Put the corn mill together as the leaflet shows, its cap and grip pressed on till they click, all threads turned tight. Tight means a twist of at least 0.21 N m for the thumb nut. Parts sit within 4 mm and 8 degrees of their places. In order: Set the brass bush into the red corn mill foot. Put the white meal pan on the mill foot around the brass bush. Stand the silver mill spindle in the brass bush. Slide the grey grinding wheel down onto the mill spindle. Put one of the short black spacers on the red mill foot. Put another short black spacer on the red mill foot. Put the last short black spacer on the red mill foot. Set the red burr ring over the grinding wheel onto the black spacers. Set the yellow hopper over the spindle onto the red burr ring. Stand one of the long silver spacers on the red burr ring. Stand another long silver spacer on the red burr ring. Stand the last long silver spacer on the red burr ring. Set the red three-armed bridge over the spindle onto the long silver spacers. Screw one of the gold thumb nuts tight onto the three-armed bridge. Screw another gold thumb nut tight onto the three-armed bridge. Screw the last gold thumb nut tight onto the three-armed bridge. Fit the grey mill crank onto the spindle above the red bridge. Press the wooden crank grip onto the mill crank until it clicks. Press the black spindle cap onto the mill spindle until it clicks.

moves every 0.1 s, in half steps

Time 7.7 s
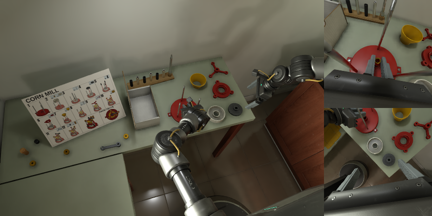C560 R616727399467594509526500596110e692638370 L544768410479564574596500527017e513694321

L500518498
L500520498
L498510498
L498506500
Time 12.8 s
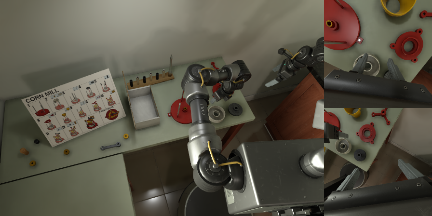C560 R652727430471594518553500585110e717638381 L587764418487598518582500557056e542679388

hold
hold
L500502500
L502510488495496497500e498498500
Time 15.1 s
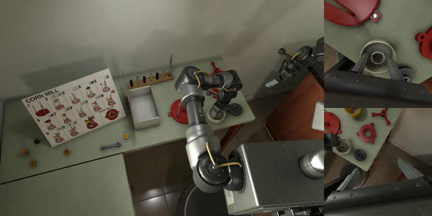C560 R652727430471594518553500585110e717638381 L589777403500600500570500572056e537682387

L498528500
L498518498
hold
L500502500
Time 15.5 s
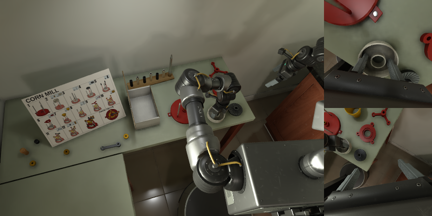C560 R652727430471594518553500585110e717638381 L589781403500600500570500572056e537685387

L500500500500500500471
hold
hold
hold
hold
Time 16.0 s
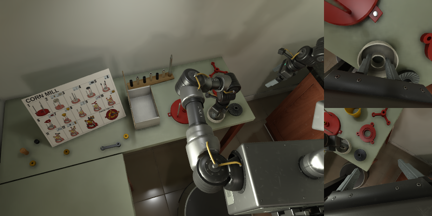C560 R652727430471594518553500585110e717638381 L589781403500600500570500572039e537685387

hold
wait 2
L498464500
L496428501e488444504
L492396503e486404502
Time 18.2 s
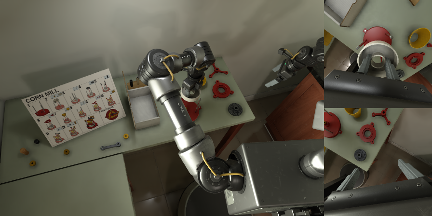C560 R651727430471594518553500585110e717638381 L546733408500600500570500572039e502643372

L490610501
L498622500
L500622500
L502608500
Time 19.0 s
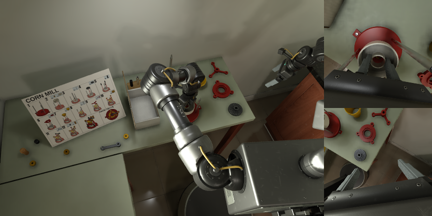C560 R651727430471594518553500585110e717638381 L544769409500600500570500572039e503667377

hold
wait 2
L500498500
hold
hold
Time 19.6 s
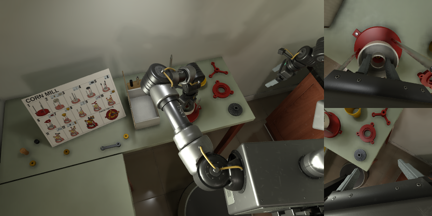C560 R651727430471594518553500585110e717638381 L544769409500600500570500572039e503667377

L500508500
L500516500
L500518500
L500512500
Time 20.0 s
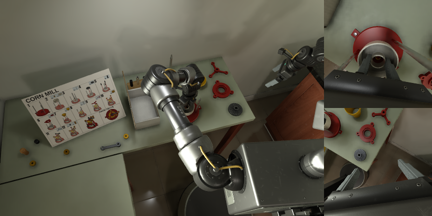C560 R652727430471594518553500585110e717638381 L544771409500600500570500572039e503668378

L500508500
L500508500
L500510500
L500512500
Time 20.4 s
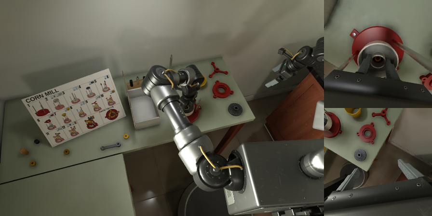C560 R652727430471594518553500585110e717638381 L544773409500600500570500572039e503670378

L500522498
L500528498
L500522500
hold
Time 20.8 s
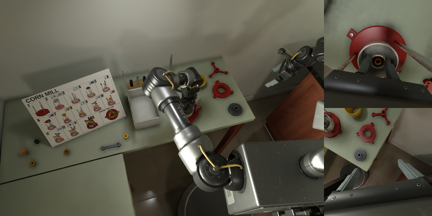C560 R651727430471594518553500585110e717638381 L544777409500600500570500571039e504673378

L500500500
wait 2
L500500500500500500510
L500494500500500500508
L499464504500502502500
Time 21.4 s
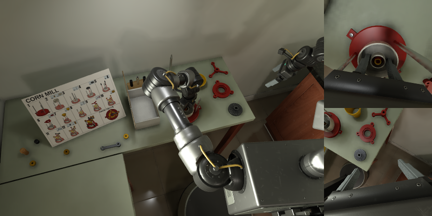C560 R652727430471594518553500585110e717638381 L544777409500600500570500571049e504673378

L498428510502504502500
L493406523509512505500
L489404536515522508500e499426492
L482412555520534511500
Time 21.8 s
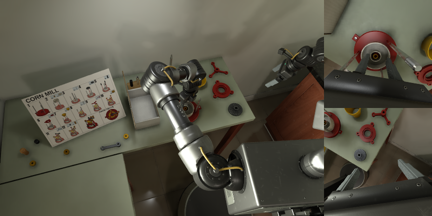C560 R652727430471594518553500585110e717638381 L543764412498600503573499568047e503662377

L476422570526540514500
L472432583531548516500
L467436592537554517497
L460438597541558514500
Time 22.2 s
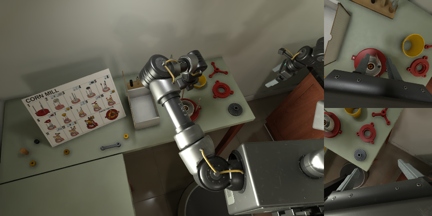C560 R652727430471594518553500585110e717638381 L538748428493596526592496540047e502652375

L454442598544560512500e438498461
L446450597548564507496
L440454598551568502490
L440462600548566499500
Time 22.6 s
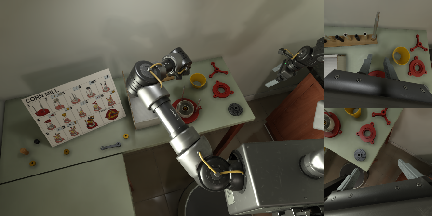C560 R652727430471594518553500585110e717638381 L529738447505584554600496497034e489653366

L448468599546560497497
L460478587540550496500
L474490567530538496500
L487510548520526497500
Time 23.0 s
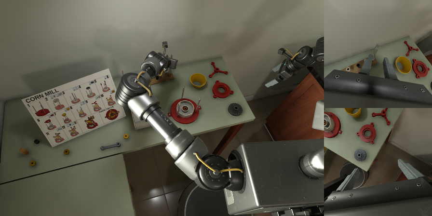C560 R651727430471594518553500585110e717638381 L521733463527568568593499463031e481662361

L497526533512514498500
L503526518
hold
hold
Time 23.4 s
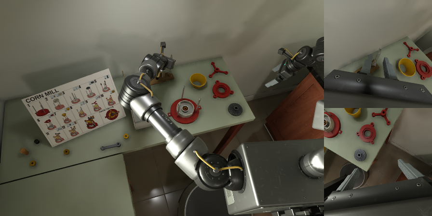C560 R651727430471594518553500585110e717638381 L520737468532564569590500457031e483667364

hold
hold
hold
hold
L503512510
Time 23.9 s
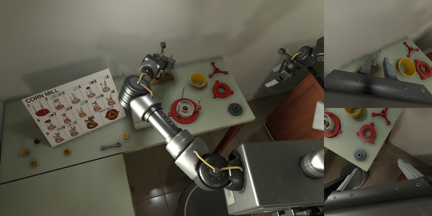C560 R651727430471594518553500585110e717638381 L520737468532564569591500458031e483667363

L509522517
L514526526
L514520528500502500500
L512516525
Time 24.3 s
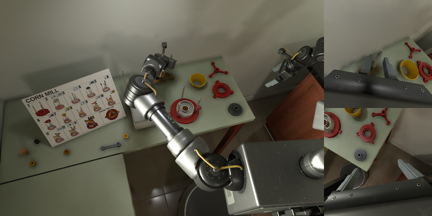C560 R652727430471594518553500585110e717638381 L522741472533564569590500457031e487670367

L508514515
L505510507
hold
hold
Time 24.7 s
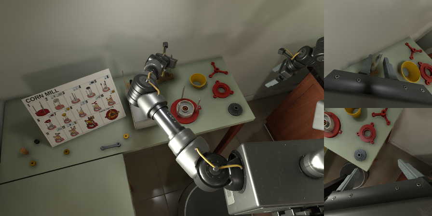C560 R651727430471594518553500585110e717638381 L523743474533564569590500457031e489672369

L500500500500500500469
hold
hold
hold
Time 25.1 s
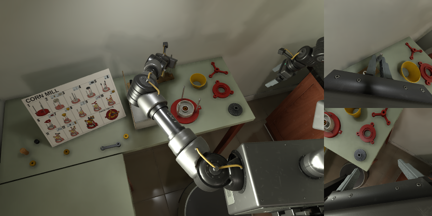C560 R652727430471594518553500585110e717638381 L523743474533564569590500457012e490672369

L500500498
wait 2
L500484500
L500466500
L500444500
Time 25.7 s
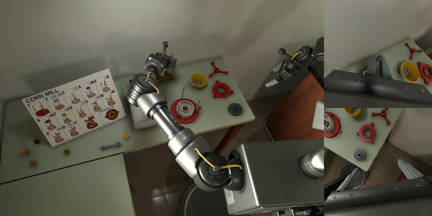C560 R651727430471594518553500585110e717638381 L523741474533565569590500457012e489671369

L501436494
L505442477500510500500e481458481
L508456458500520500500e474462476
L509472438500532500500
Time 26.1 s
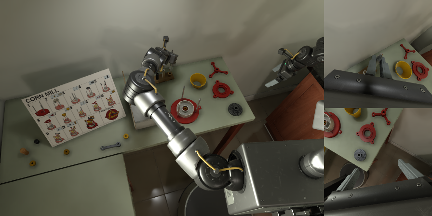C560 R652727430471594518552500585110e717638381 L524731471536565567588500452012e486663366

L513478423500540498500
L514482403500548498500
L518484388500556500500e449494445
L518484378502560500500e453490444
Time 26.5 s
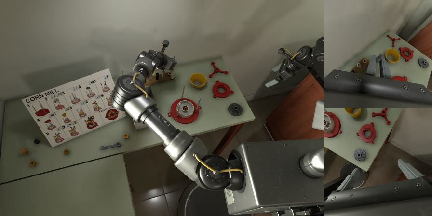C560 R651727430471594518552500585110e717638381 L526727453555565553570500428012e477660356

L518482378502560500500e460494449
L516482376500560500500e467492454
L518482378500560500500
L525486381500560500500
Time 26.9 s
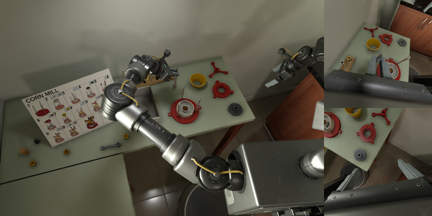C560 R651727430471594518553500585110e717638381 L529724430571565529537500407012e470658347

L532488390500554500500e489492481
L543494409500546500500e497494492
L550502430500534498500e502496502
L552526456500524500500e511504517
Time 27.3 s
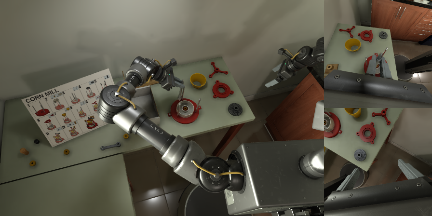C560 R651727430471594518553500585110e717638381 L537723412576564506508501400012e468656345

L547546475500514500500
L539556488
L528548496
L516528500
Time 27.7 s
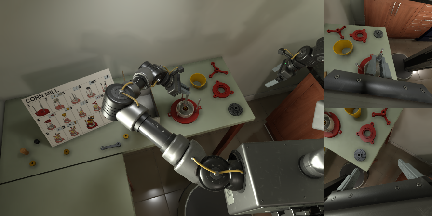C560 R652727430471594518553500585110e717638381 L544732409576564501501501400012e470661349

L506510499500500500500
hold
hold
hold
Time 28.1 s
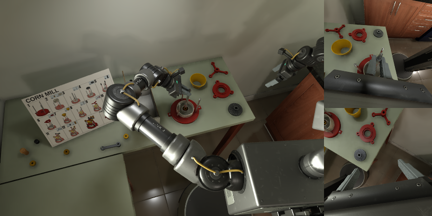C560 R651727430471594518552500585110e717638381 L545734409576565501501500400012e471661350

hold
hold
L500508500
L500518500
L500520500
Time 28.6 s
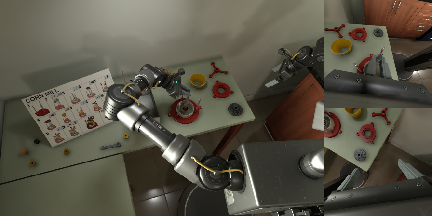C560 R652727430471594518553500585110e717638381 L545735409576565501501501400012e471662350

L500516500498502500500
L500510498
L502510498
L502510498
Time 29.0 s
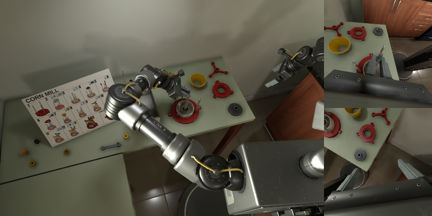C560 R652727430471594518553500585110e717638381 L545739409576565500501500400012e472664351

L500514500
L500518500
L500522500
L500516500
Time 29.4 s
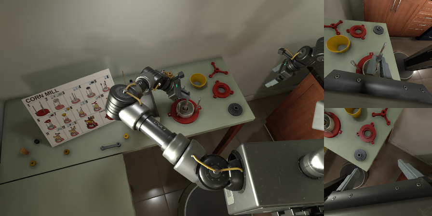C560 R651727430471594518553500585110e717638381 L545742409576565500501500400012e472665352

hold
hold
hold
hold
L500502500500500500511
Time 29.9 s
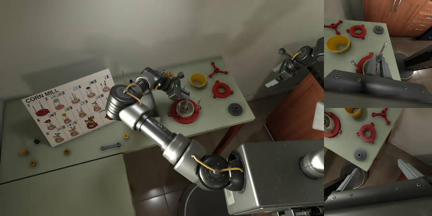C560 R652727430471594518553500585110e717638381 L545742409576564500500500400012e472666352

L500496500
L504468501
L508438501
L525426502500502500500
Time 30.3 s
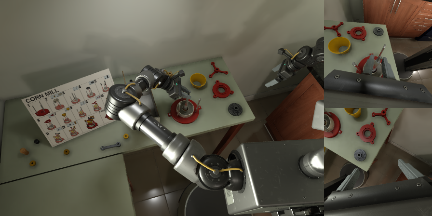C560 R651727430471594518553500585110e717638381 L546737409577564500501500400023e472663351

L543434502500506500500
L565458504500510500500
L580482508500512500503e539486545
L592510508500512500500e551500557
